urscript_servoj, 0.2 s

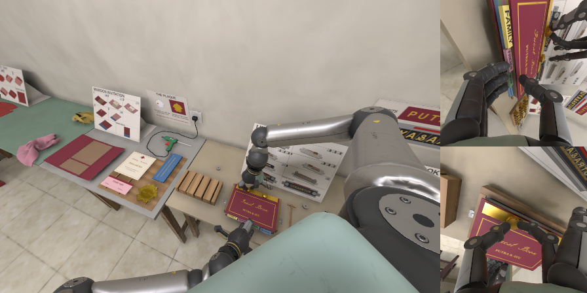R joints 77 65 -103 117 -70 -17 -114, 395 -322 85, 0 0 -100, -27 -96 0, 10, tips 0 -14 142, 23 98 134, 0 13 144, -23 98 133. L joints 34 12 -113 108 28 -48 -147, 258 -231 67, 37 -72 -58, 26 -52 81, 16, tips 0 18 144, 23 -16 147, 0 -16 147, -23 -16 146. Torso joints 829. Base. Head -26 46. Camera 126 -37 756, 62 -30 -72, -44 -90 0
servoj([1.3379, 1.1270, -1.8017, 2.0505, -1.2165, -0.2935, -1.9898]) # right
rq_move(235) # right
set_thumb([0.000, -0.014, 0.142]) # right
set_index([0.023, 0.098, 0.134]) # right
set_middle([0.000, 0.013, 0.144]) # right
set_ring([-0.023, 0.098, 0.133]) # right
servoj([0.5965, 0.2057, -1.9648, 1.8829, 0.4826, -0.8406, -2.5659]) # left
rq_move(222) # left
set_thumb([0.000, 0.018, 0.144]) # left
set_index([0.023, -0.016, 0.147]) # left
set_middle([0.000, -0.016, 0.147]) # left
set_ring([-0.023, -0.016, 0.146]) # left
set_torso([0.829])
set_base([0.000, 0.000, 0.0000])
set_head([-0.4533, 0.8069])

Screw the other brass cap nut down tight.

servoj([1.2988, 1.1261, -1.7599, 2.0426, -1.2283, -0.3009, -1.5458]) # right
rq_move(255) # right
set_thumb([0.000, 0.001, 0.135]) # right
set_index([0.023, 0.091, 0.139]) # right
set_middle([0.000, -0.015, 0.129]) # right
set_ring([-0.023, 0.091, 0.139]) # right
servoj([0.5984, 0.2056, -1.9629, 1.8820, 0.4785, -0.8390, -2.5650]) # left
set_thumb([0.000, 0.019, 0.144]) # left
set_index([0.023, -0.009, 0.145]) # left
set_middle([0.000, -0.017, 0.146]) # left
set_base([0.000, 0.000, 0.0002])
set_head([-0.4516, 0.8077])
